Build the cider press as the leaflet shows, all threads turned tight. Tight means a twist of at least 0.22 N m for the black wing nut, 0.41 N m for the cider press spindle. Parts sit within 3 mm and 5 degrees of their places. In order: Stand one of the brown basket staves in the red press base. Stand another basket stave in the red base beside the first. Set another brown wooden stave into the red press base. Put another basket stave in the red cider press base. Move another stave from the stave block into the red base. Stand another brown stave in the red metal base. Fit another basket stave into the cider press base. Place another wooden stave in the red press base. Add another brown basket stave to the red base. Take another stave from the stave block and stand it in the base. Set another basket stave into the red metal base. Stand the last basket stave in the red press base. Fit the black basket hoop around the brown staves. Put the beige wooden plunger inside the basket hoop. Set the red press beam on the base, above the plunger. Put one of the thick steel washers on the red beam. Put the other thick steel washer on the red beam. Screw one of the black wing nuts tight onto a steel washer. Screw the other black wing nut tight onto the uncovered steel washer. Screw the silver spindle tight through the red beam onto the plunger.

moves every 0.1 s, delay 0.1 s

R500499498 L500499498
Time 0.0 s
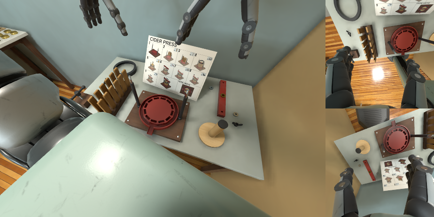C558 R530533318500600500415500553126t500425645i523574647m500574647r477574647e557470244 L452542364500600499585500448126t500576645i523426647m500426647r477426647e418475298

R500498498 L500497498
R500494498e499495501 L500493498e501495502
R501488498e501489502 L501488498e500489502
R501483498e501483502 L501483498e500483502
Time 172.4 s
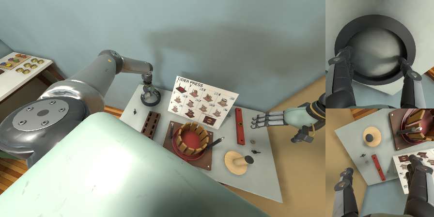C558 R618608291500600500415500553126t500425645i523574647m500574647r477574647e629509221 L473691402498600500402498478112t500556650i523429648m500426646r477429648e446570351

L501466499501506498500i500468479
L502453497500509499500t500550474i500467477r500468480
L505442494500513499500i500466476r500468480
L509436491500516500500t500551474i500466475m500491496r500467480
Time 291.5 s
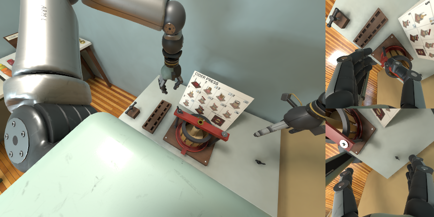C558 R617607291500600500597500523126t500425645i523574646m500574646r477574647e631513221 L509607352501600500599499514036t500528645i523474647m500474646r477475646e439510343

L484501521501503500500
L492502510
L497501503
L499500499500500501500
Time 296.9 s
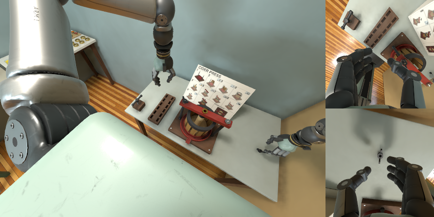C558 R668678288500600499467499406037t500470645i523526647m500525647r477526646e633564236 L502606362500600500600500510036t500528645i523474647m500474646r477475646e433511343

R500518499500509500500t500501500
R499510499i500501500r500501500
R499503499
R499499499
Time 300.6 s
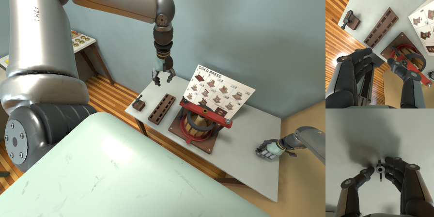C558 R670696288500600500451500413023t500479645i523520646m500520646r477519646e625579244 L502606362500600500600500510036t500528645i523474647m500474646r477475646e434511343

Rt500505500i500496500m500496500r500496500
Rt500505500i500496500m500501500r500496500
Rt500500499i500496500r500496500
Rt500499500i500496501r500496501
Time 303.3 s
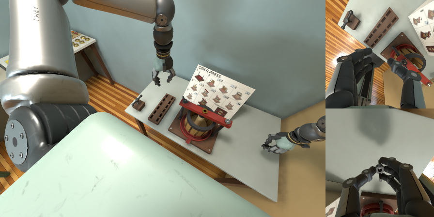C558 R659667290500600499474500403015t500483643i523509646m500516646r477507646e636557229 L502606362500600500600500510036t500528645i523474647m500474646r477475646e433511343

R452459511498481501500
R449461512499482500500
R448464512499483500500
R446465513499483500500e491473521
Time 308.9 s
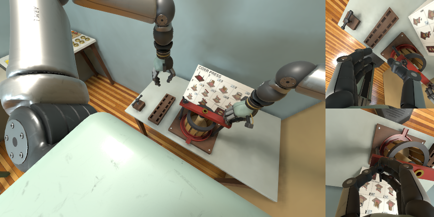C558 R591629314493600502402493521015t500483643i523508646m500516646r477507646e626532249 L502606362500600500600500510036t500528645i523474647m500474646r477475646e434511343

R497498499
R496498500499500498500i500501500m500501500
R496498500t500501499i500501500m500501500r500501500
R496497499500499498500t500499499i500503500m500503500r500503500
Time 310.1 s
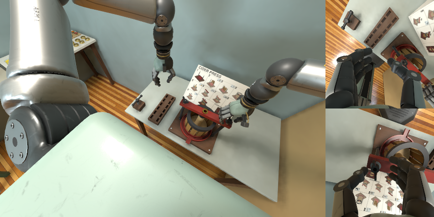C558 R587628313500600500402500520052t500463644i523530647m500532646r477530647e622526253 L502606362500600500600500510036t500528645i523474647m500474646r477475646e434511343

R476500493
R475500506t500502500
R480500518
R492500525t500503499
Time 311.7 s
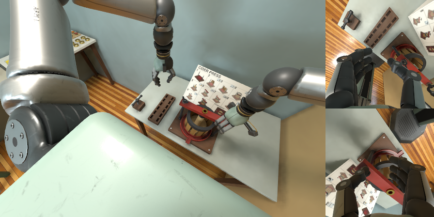C558 R580629306500600501408500462049t500465646i523531646m500531647r477531647e621523253 L502606362500600500600500510036t500528645i523474647m500474646r477475646e434511343

R505500521500481500500t500503499
R519500516500481500500
R529499506500481500500
R531500491500481500500
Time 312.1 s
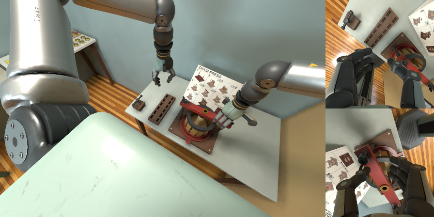C558 R581629314500600500422500437044t500469644i523531646m500531647r477531647e618523257 L502606362500600500600500510036t500528645i523474647m500474646r477475646e434511343

R526500479501481500500
R516500470501481500500t500498501
R503500467500481500500
R489500474500481500500
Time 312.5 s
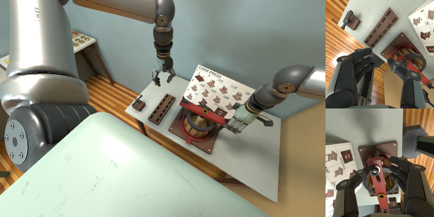C558 R591629307500600501443501418047t500467645i523531646m500531647r477531647e623521248 L502606362500600500600500510036t500528645i523474647m500474646r477475646e434511342

R480500484500481500500
R478499500499481500500
R482499513499481500500
R493500522500482500500t500502499
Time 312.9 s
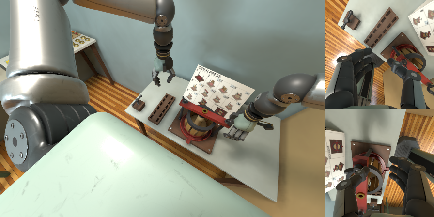C558 R585629301500600500469500405047t500466645i523531646m500531647r477531647e623520248 L502606362500600500600500510036t500528645i523474647m500474646r477475646e434511343

R505500526500481500500e488497515
R519500520500481500500t500499500e493496507
R528499512501481501500e501499498
R532499498501481501500t500497500e510503488
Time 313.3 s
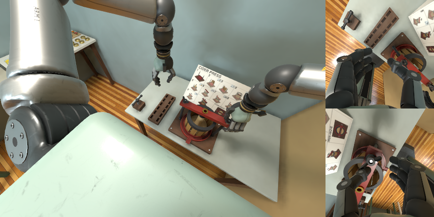C558 R587629310500600500497500400044t500470644i523531646m500531647r477531647e619518253 L502606362500600500600500510036t500528645i523474647m500474646r477475646e434511343

R529500485501482500500t500497500e516507481
R519500477500482500500e517509479
R506500473500481500500
R492500477500481499500t500502500
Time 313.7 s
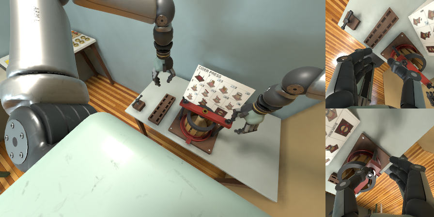C558 R598629307499600500525500403049t500465645i523531646m500531647r477531647e625520246 L502606362500600500600500510036t500528645i523474647m500474646r477475646e434511343

R482500486500481499500t500503500
R477500501500481500500t500504500
R479499514500484500500
R487500523500490500500
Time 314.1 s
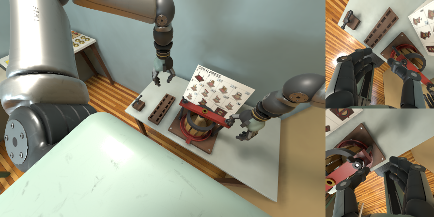C558 R593630302500600501551501414046t500468645i523531646m500531647r477531647e625519245 L502606362500600500600500510036t500528645i523474647m500474646r477475646e434511343

R497500527
R511499523t500498501
R520499516t500497501
R519500505
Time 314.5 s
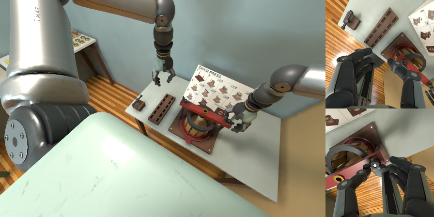C558 R592630312500600500559500419044t500470645i523531646m500531647r477531647e621520252 L502606362500600500600500510036t500528645i523474647m500474646r477475646e434511343

R513500497
R505499496
R500499499
Rt500501499
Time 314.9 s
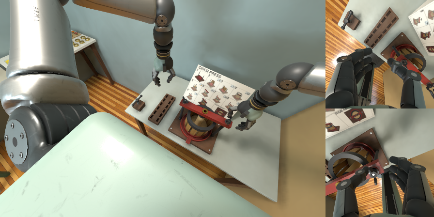C558 R597630313500600500559501419047t500466646i523531646m500531647r477531647e621520251 L502606362500600500600500510036t500528645i523474647m500474646r477475646e434511343

hold
hold
hold
hold
hold
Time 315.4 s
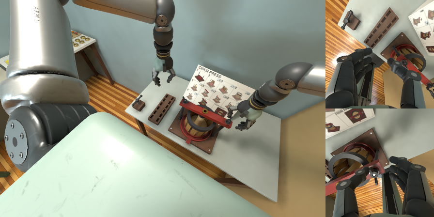C558 R597630313500600500558500419046t500467645i523531646m500531647r477531647e621520251 L502606362500600500600500510036t500528645i523474647m500474646r477475646e434511343

R489500500500488500500
R480501500500479500500t500502500i500499500m500498500r500498500
R484501500500484500500t500505500i500495500m500495500r500495500
hold
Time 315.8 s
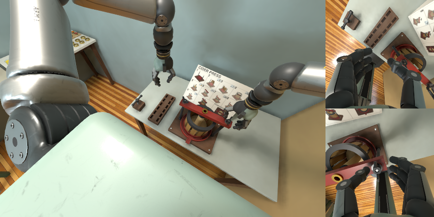C558 R592630314500600500573500431045t500468645i523531646m500530647r477530647e619520254 L502606362500600500600500510036t500528645i523474647m500474646r477475646e434511343

Rt500505500i500495500m500495500r500495500
Rt500505500i500495500m500495500r500495500
Rt500505500i500495500m500495500r500495500
R499499498500500500500t500505500i500495500m500495500r500495500
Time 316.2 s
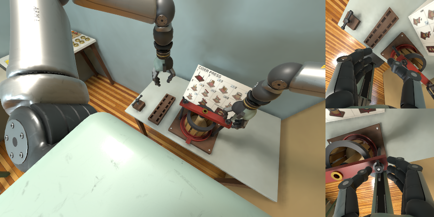C558 R591630314500600500574500433033t500473645i523524646m500524646r477524647e619520254 L502606362500600500600500510036t500528645i523474647m500474646r477475646e434511343

R499499499t500505500i500495500m500495500r500495500e497498503
Rt500505500i500496500m500495500r500495500
Rt500505500i500496500m500495500r500495500
Rt500505500i500495500m500495500r500495500
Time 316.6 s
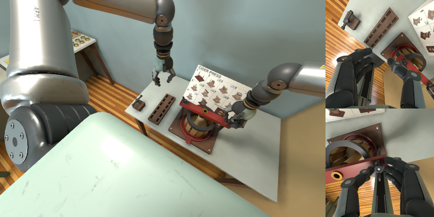C558 R591630314500600500574500433022t500478645i523519646m500519646r477518647e619519254 L502606362500600500600500510036t500528645i523474647m500474646r477475646e434511343

Rt500499500m500495500r500495500
Rt500499500i500495500m500498500r500495500
Ri500495500m500501500r500495500
Ri500495500m500501500r500495500
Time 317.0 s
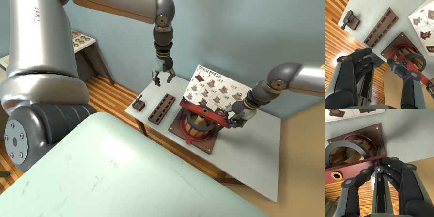C558 R591630314500600500574500433020t500478645i523514646m500516647r477513647e618519255 L502606362500600500600500510036t500528645i523474647m500474646r477475646e434511343

Ri500495500r500495500
Ri500495500r500495500
Ri500495500r500495500
Ri500495500
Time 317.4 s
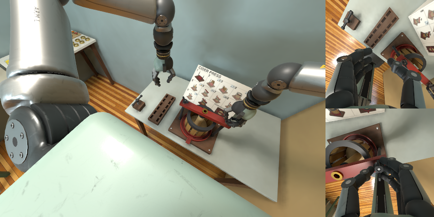C558 R591630314500600500574500433021t500478645i523508647m500517647r477508647e618519254 L502606362500600500600500510036t500528645i523474647m500474646r477475646e434511343

Rt500515494i500494497m500492497r500493496
Rt500530486i500487493m500484494r500486492
Rt500539476i500481489m500479490r500480488
R499499498500501500500t500536477m500480491
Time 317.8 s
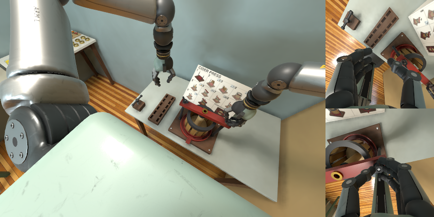C558 R591630314500600500574500433014t500482644i523506646m500514646r477506646e618519254 L502606362500600500600500510036t500528645i523474647m500474646r477475646e434511343

R499501497500509500500t500530481m500480491r500479489
R499501497500518500500i500481490
R498501497499528500500r500479489
R498501498499536500500
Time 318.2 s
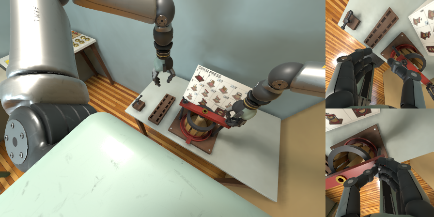C558 R591630314500600501561501420005t500488642i523505646m500511644r477506646e619520254 L502606362500600500600500510036t500528645i523474647m500474646r477475646e434511343

R498501498500539500500
R498501499500540500500
R498501499500539500500e501508502
R498501500500540501500
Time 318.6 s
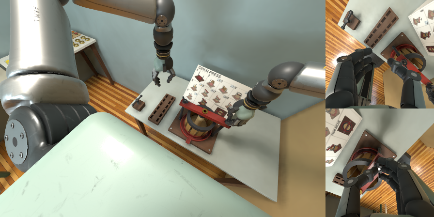C558 R591630314500600500508500400005t500488642i523505646m500511644r477506647e621524254 L502606362500600500600500510036t500528645i523474647m500474646r477475646e434511343

R498501500500539501500
R498501501500539500500
R498501501499540500500
R499501502500539500500
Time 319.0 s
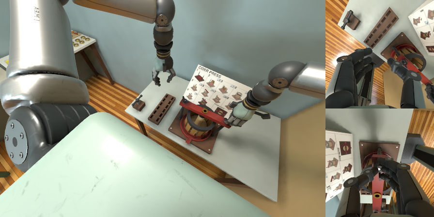C558 R591630314500600500453500412005t500488642i523503645m500511644r477507647e623527253 L502606362500600500600500510036t500528645i523474647m500474646r477475646e434511343

R499502502500533500500e500507503
R500502502500526500500
R500502503500516500500
Rt500529481i500491494r500472486
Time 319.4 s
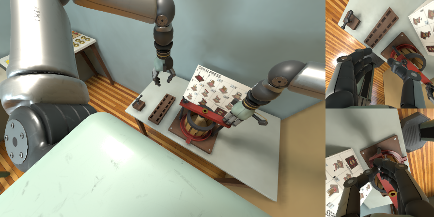C557 R591630314500600500421500439004t500488642i523496642m500510644r477512648e624529254 L502606362500600500600500510036t500528645i523474647m500474646r477475646e434511344

hold
hold
R500501501500493500500t500526484i500495496m500486494r500475488 L491501503500490500500t500504500i500496500m500497500r500496500
R501499499500486500500t500511495i500508501m500498499r500490494 L482504507500479500500m500496500
R500498499500490500500t500492502i500521504m500511502r500508498 L476509509500472500500r500496500
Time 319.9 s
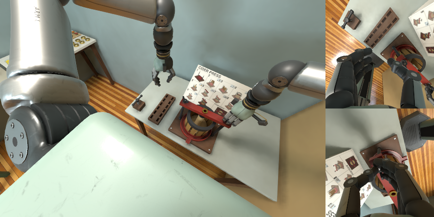C557 R591630314500600500423500436004t500488642i523497642m500510644r477512648e623529254 L501606363500600500599500515037t500528645i523473647m500473646r477474646e433511344

R499496499t500484503i500526504m500516502r500515499 L474514508500469500500
R499490499t500481503i500523503m500518502r500516499 L471519508500467500500
R500483498t500487502i500513501m500510501r500511500 L468521509500467500500e479518499
R500481498t500494501m500503500r500504500 L467522509500468500500e480516497
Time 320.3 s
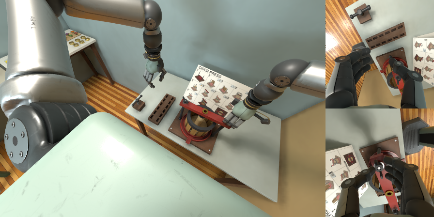C558 R591628313500600500429499429028t500478644i523521646m500523646r477522646e624528252 L490612367500600500582500557044t500531645i523470647m500470646r477470647e423518342

R501480497e498487497 L467524510500467500500e481517497
R505477493500501500500m500499500e497478492 L467524511500467500500
R513473489500503500500e501476484 L468523511500467500500
R526473479500505500500e509482472 L469523510500467500500e483522496
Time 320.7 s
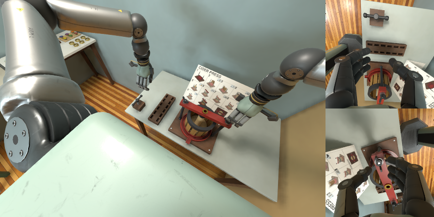C558 R592619312500600500429500430037t500472645i523526647m500526646r477527646e623521249 L476623372500600500545500589044t500531645i523470647m500470646r477470647e414526341

R537475469500507500500t500501500e513483461 L471523509500467501500e484524496
R543480464500507501500e513484456 L472524508500467501500e488521496
R542485466500506500500e512492459 L475523507501468500500
R536493472500506500500e510500468 L477525507501467500500e492518497
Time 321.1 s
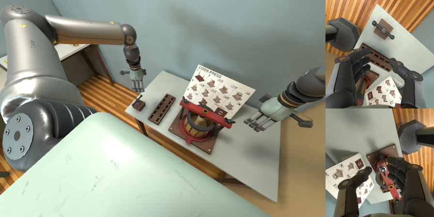C558 R606608301500600500423500437036t500472645i523526647m500526646r477526646e628513233 L463634377500600499497501600044t500531645i523470647m500470646r477470647e406535338

R525500480500504500500 L479526507500467500500e496517499
R513501490 L481529507500468500500e497518500
R504501496 L482534506500467500500e500520501
L485538504500467500500e503518503
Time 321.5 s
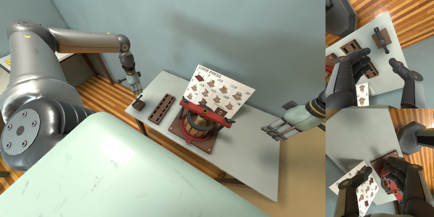C558 R617607293499600501419500441036t500473645i523526647m500526646r477526646e631514222 L454645381500600499450501586044t500531645i523470647m500470646r477470647e402543337

L490537503501469500500e507513505
R500498499500501500500 L495530500501477500500
L498522499501487500500
R500500498500500500500 L500513499501494500500
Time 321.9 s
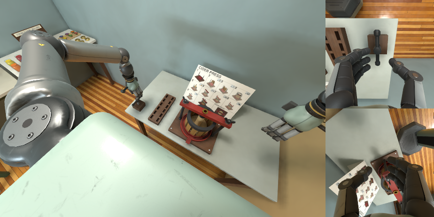C558 R618607292500600500419500442036t500473645i523526647m500526646r477526646e632514221 L449661382500600499418500557044t500531645i523470647m500470646r477470647e404549338

L501504499500498500500
L500500498
hold
hold
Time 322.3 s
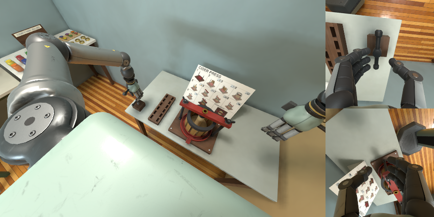C558 R617607292500600500419500442036t500473645i523526647m500526646r477526646e632514222 L449665382500600499414500552044t500531645i523470647m500470646r477470647e405550339

hold
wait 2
L501499499
hold
hold
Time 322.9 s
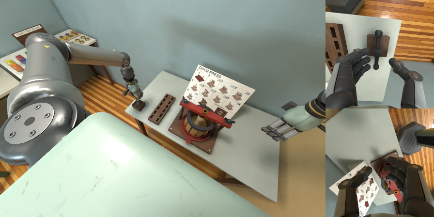C558 R617607292500600500419500442036t500473645i523526647m500526646r477526646e632514222 L449665382500600499415500552044t500531645i523470647m500470646r477470647e405550339

L500498498
hold
hold
L503507496501501500500
L505514493e504511502
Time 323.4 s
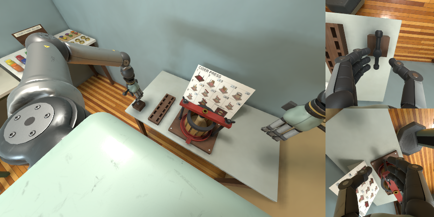C558 R617607292500600500419500442036t500473645i523526647m500526646r477526646e632514222 L449665382500600500415500552044t500531645i523470647m500470646r477470647e405550339

L504516494500501500500
L502514497
L501513498
L500513498
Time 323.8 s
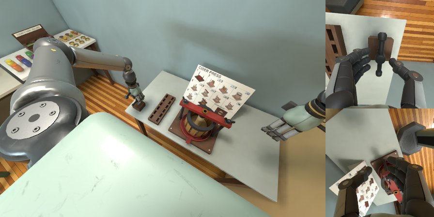C558 R617607292500600500419500442036t500473645i523526647m500526646r477526646e632514222 L451672380500600500415500553044t500531645i523470647m500470646r477470647e407554340

hold
L500501499
L500499499
Lt500497500i500504500m500503500r500503500
Lt500495500i500505500m500505500r500505500
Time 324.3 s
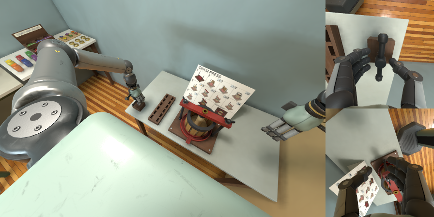C558 R617607292500600500419500442036t500473645i523526647m500526646r477526646e632514222 L451675380500600500415500553044t500531645i523470647m500470646r477470647e408556341

Li500505500
Lt500495500i500505500m500505500r500505500
Lt500496500i500505500m500504500r500505500
Lt500496500i500505500m500504500r500505500
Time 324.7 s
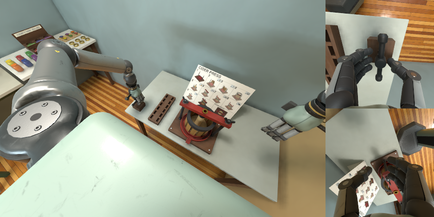C558 R617607292500600500419500442036t500473645i523526647m500526646r477526646e632514222 L451675380500600500415500553033t500526645i523476647m500475646r477476647e408556341

Lt500496500i500505500m500504500r500505500
Lt500496500i500505500m500504500r500505500
Lt500496500i500505500m500504500r500505500
Lt500496500i500505500m500504500r500505500
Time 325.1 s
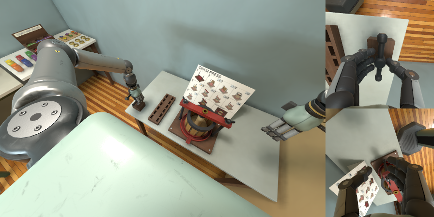C558 R617607292500600500419500442036t500473645i523526647m500526646r477526646e632514222 L451675380500600500415500553025t500522645i523482647m500480646r477481647e408556341

Lt500501500i500505500m500499500r500505500
Li500505500r500505500
Li500505500r500505500
Li500505500r500505500
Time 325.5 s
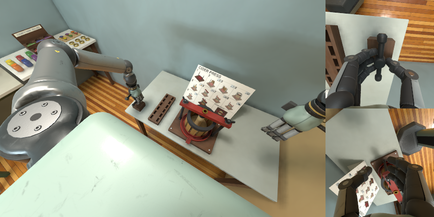C558 R617607292500600500419500442036t500473645i523526647m500526646r477526646e632514222 L451675380500600500415500553025t500522645i523487647m500479647r477487647e408556341

Li500506500r500505500
Li500506500r500505500
Lt500488496i500505497m500505498r500505497
Lt500476491i500509495m500512497r500510495
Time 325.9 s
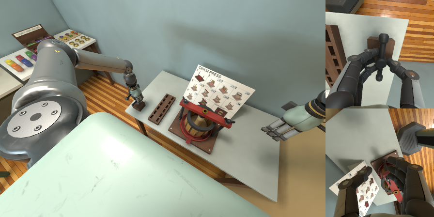C558 R617607292500600500419500442036t500473645i523526647m500526646r477526646e632514222 L451675380500600500415500553027t500524645i523492648m500479646r477491647e408556341

Lt500468484i500514492m500516494r500514492
Lt500471486i500516492m500513496r500515493
Li500518491m500515495r500517492
Lt500472486
Lt500474487i500517492m500513495r500515493
Lt500480491i500513494m500510497r500512495
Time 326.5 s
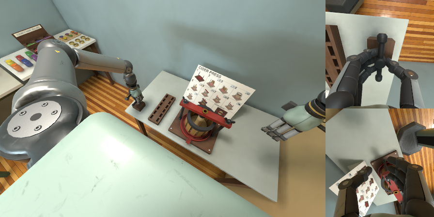C558 R617607292500600500419500442036t500473645i523526647m500526646r477526646e632514222 L451676380500600500415500553020t500520644i523491647m500482646r477491646e408556341

Lt500480492
hold
hold
L500497499
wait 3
L501487498
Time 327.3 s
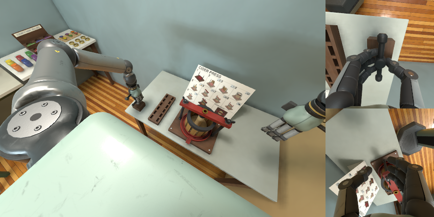C558 R617607292500600500419500442036t500473645i523526647m500526646r477526646e632514222 L451675380500600500415500553020t500520644i523491647m500482646r477491647e408556340

L501476498
L500471499
L501468498500502500500t500478491i500514494
L508460499500506500500t500475489i500515493m500513496r500514494
